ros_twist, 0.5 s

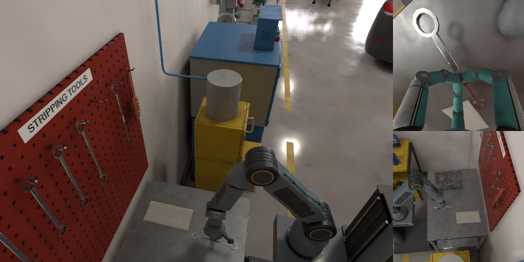R 453 52 51, 0 0 -100, 87 49 0, 4, tips 0 -7 131, 15 9 131, -6 2 131. Camera 395 628 1233, 17 -73 -66, -97 -23 0

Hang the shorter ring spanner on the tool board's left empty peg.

twist: {linear: {x: 0.023, y: -0.002, z: 0.170}, angular: {x: 0.03, y: -0.20, z: 0.03}}
gripper: {position: 0.000}
thumb: {thumb_x: 0.000, thumb_y: 0.000, thumb_z: 0.000}
index: {index_x: 0.000, index_y: 0.000, index_z: 0.000}
middle: {middle_x: 0.000, middle_y: 0.000, middle_z: 0.000}
